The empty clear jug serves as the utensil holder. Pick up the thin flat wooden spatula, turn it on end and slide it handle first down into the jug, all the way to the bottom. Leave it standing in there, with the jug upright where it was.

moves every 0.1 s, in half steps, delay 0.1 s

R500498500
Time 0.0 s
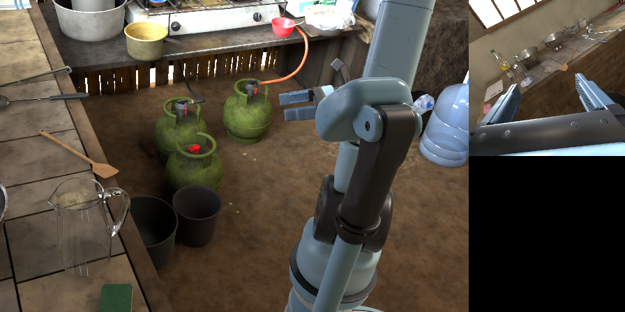C540 R548685514403522494498521598094e587570475

R490504507500502496500
R476512519499506489500
R457522531495510482500
R440530540494514476500
R427536542496516471500
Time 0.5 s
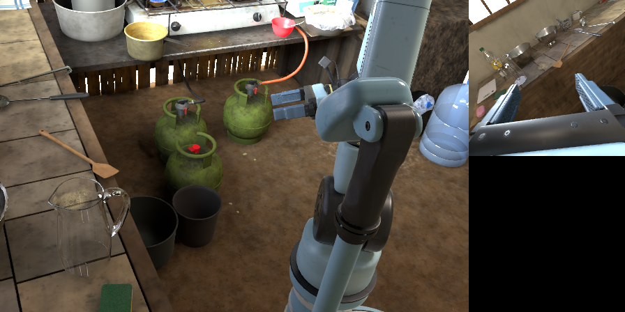C540 R541689519405531498506523597094e584570475

R421540539496518466500
R416542534496518466500
R412540530496518466500
R409540524496518466500
R406540519496518466500
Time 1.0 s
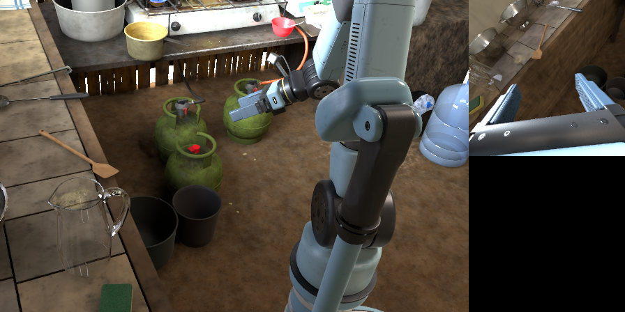C540 R518700529419558510527522594094e572568471

R407540516497518468500
R405540513499518471491
R404538509500516473500
R404538507501514475482
R403538505502512478500
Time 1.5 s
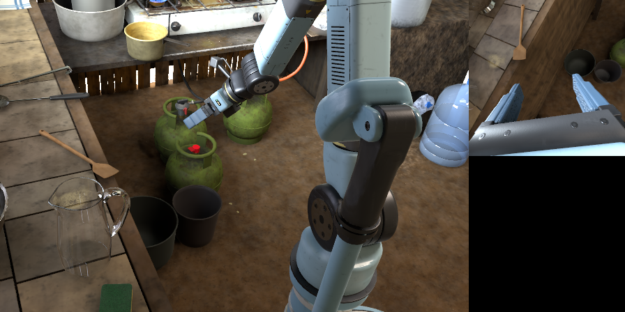C540 R492712532440577519546514588081e558570472

R404538502502510481490
R402536499503510485500
R402536499505508488491
R406534497505506493500e404532498
R415530497505504497500e405532486
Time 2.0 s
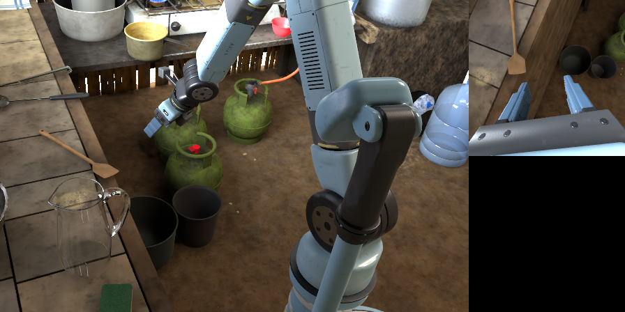C540 R466723532453585526554505584058e538577476

R419530495507504501491e399534474
R411534494508504503500
R404538498510504506490
R401542495512502510500
R407544494511500512500
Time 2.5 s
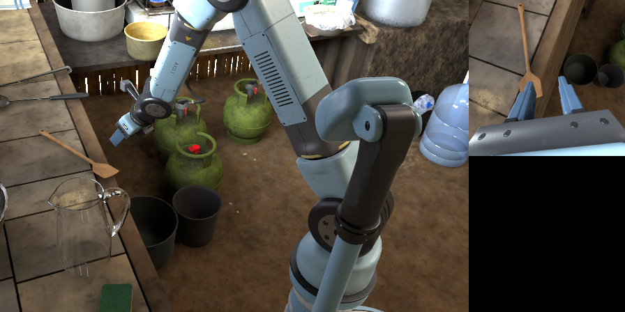C540 R442733531453582533557501582039e511588470

R419542497511500512500e394568442
R437538501508502512500e402568436
R456530498506500508500e423558447
R477522503505500504500e450542465
R489510501e474524480
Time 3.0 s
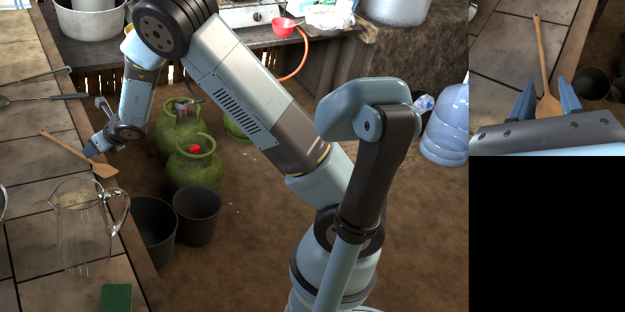C540 R425744530446575538557500582039e485604456

R497502499
hold
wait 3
R502496499
R502494499
hold
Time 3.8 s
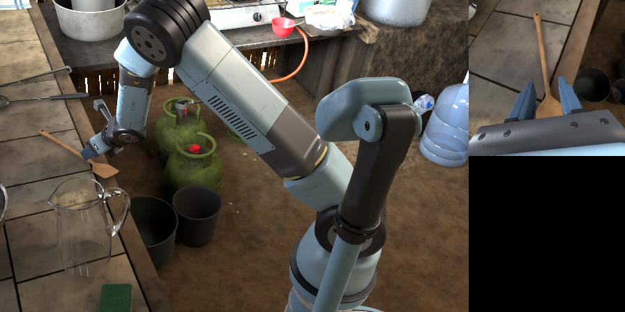C540 R424745530446574539558500582039e482607453

hold
hold
R498498501
R496500500
R494504501
R492504502
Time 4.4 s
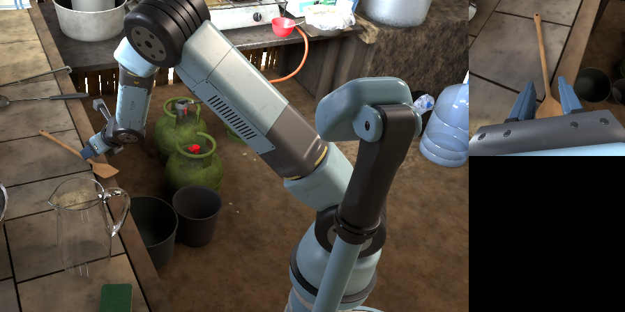C540 R424745530446574539558500582039e482607453

R493504504
R495504503500500500490
R496506502
R496504502
R496504502
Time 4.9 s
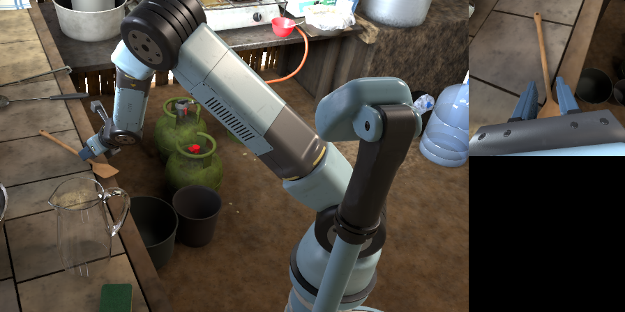C540 R422747531446575539558500582030e480609454

R496506502
R497508499
R500508500
R502508499
R502508499
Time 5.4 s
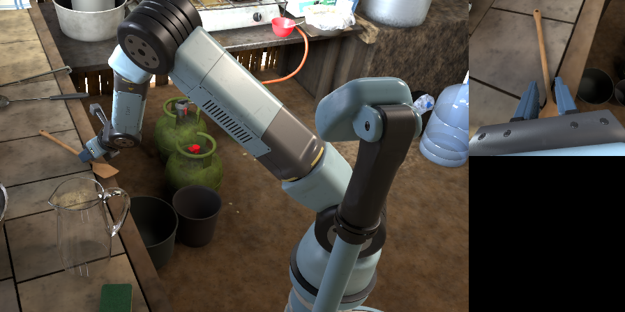C540 R421749531446574539558500582029e479612455

R499508498
R500508500
R500508500
R502508499
R501508497
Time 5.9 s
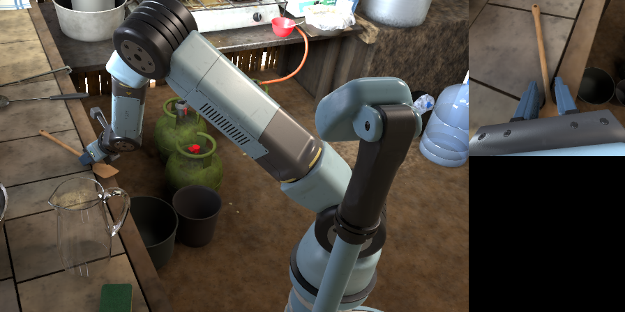C540 R421752532445574539558500582029e477614455

R500496500
hold
R502498499500500500500
R501500497
hold
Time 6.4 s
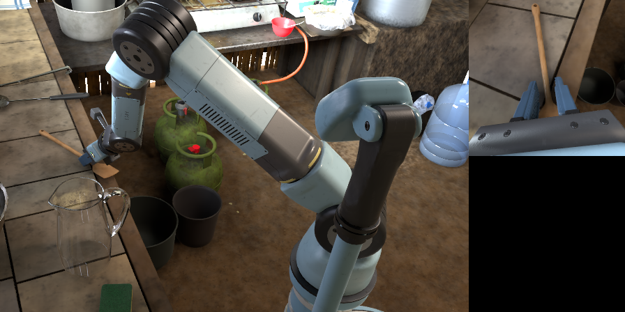C540 R421753532445574539558500582029e476615455

hold
R501496497500500500471
hold
hold
R500498500
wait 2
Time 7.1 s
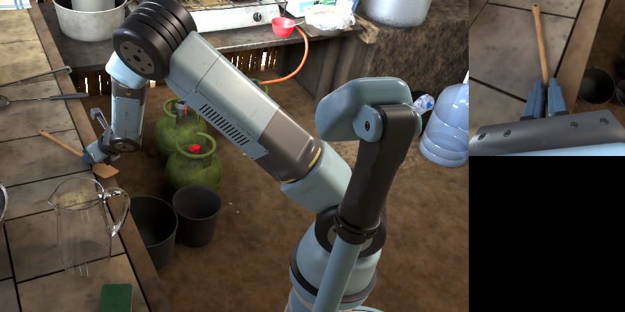C540 R421753531445574539558500582011e476615454

R500496500
R500486500
R500472500
R502450499
R500430500
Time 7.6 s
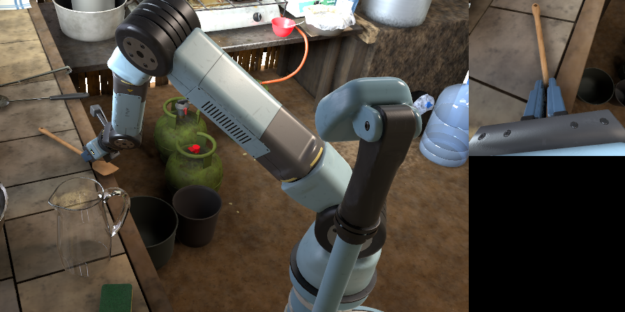C540 R421750531445574539558500582009e478613454

R500424500
R500430500
R502454499
hold
R499496498
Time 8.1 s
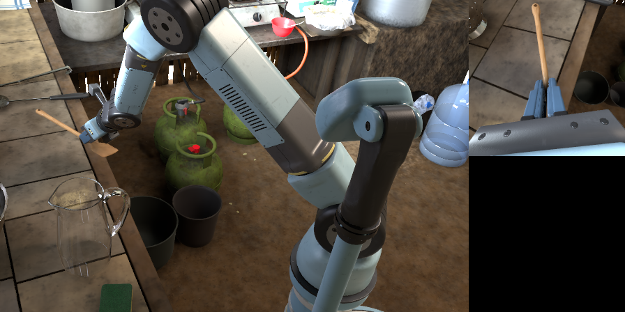C540 R421734531445574539558500582009e489600454

hold
hold
R502484499504494498500
R503468496507488496500
R504452491512480496500
R504440487517474494500
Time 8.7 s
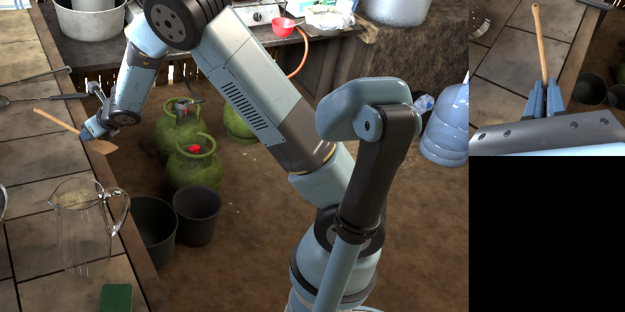C540 R421731531445574538554497584009e491598454

R504434482518470491500
R502434478518468491500
R505438479519468493500
R505442475520468492500
R505444475520468492500
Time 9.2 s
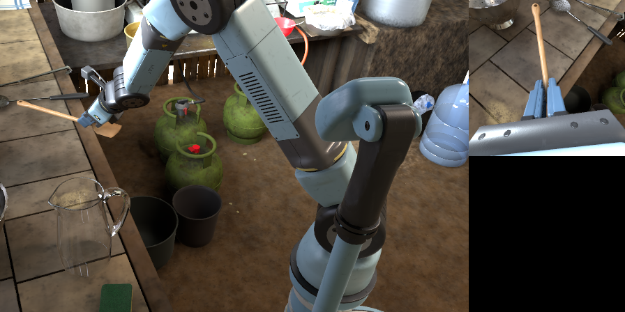C540 R422717527440572535531481593009e501587450

R505444475520468492500
R504446473520468492500
R503448471520468492500
R504450473519468493500
R506452472519468493500
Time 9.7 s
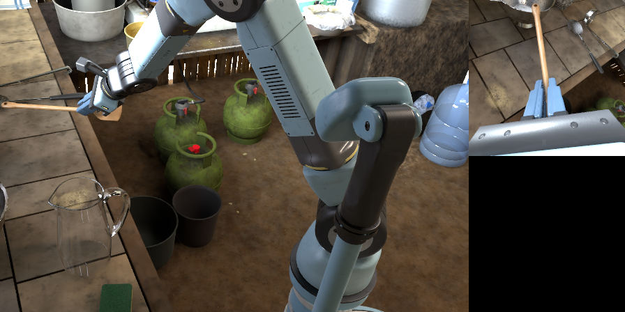C540 R423701519436571529498460592009e512579445

R506454472521468493500
R506454472521468493500
R506454472520468492500
R506454472521470493500
R503456471521470493500
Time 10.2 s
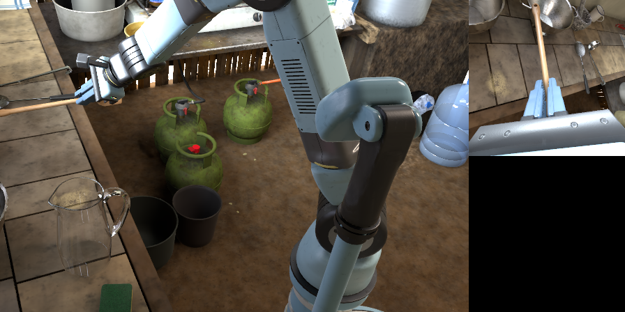C540 R425689512433570523468444577009e524573442

R505458470521470493500
R505458470521470493500
R505458470521468493500
R505460470523468493500
R507460469523470493500
